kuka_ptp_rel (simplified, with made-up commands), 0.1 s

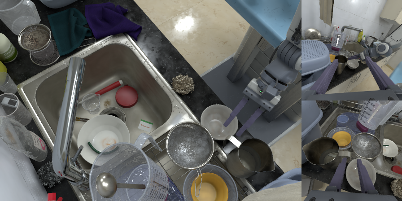R joints -57 30 128 69 -29 148, 623 134 121, 65 16 -74, 24 -97 0, 30. L joints 88 15 136 47 93 44, 464 317 294, 71 -65 -27, -55 -75 37, 80. Torso joints 691. Camera 944 184 825, -23 -32 -92, -82 57 1

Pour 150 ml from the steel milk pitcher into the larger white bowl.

R: PTP_REL {A1 0.63, A2 1.68, A3 -1.19, A4 -1.56, A5 -0.01, A6 1.11}
